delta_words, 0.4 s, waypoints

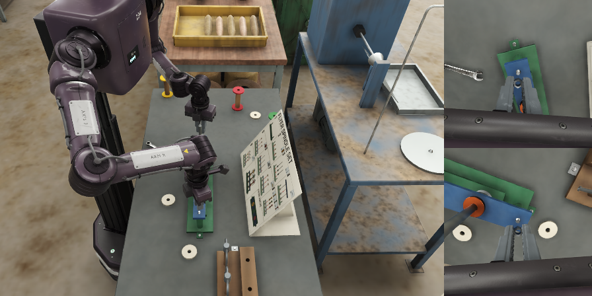R -59 981 696, 0 100 1, 44 0 -90, 11. L -66 980 1057, 0 100 0, 95 0 -32, 11. Base. Camera 1124, 1 72 70, 100 -2 0

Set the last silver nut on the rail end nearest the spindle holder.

R down 3 tipaway 0 close 11 L down 3 close 11 B500500500
